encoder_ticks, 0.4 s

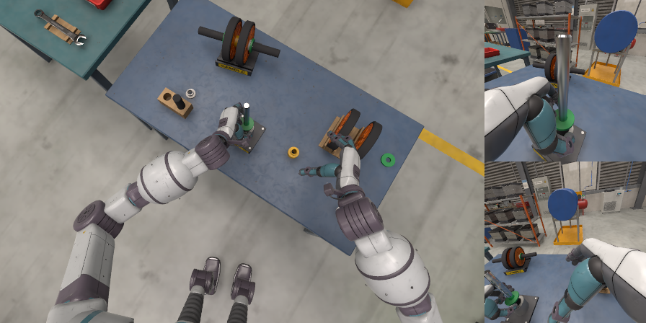R joints 38 55 -20 134 -145 73 -90, 629 -215 309, 29 55 -78, 88 -47 0, 119, tips 21 -14 152, 30 130 154, 6 130 155. L joints 49 29 -46 109 11 -71 88, 734 24 128, 23 -48 -85, -91 -42 -1, 41, tips 21 -17 147, 21 -100 149, 8 -55 91. Torso joints 504. Camera 408 -39 1154, 18 5 -98, 21 -98 -1
2482,2670,1823,3577,400,2880,1026,119,21,-14,152,30,130,154,6,130,155,2607,2376,1529,3291,2169,1245,3052,41,21,-17,147,21,-100,149,8,-55,91,504

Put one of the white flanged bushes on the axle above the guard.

2483,2669,1823,3577,399,2881,1026,119,21,-14,152,30,130,154,6,130,155,2600,2390,1537,3306,2176,1244,3051,41,22,-16,147,21,-101,148,8,-55,92,504
